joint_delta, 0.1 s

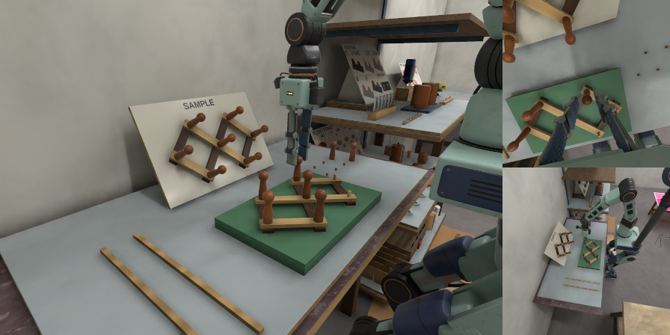R joints -54 27 -43 124 28 39 -9, 401 116 844, 0 0 -100, 1 -100 0, 38. Torso joints 290. Base. Camera 25 705 1073, 63 -69 -36, -74 -67 0

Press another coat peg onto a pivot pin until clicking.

R448446431482440566538500 B500500500
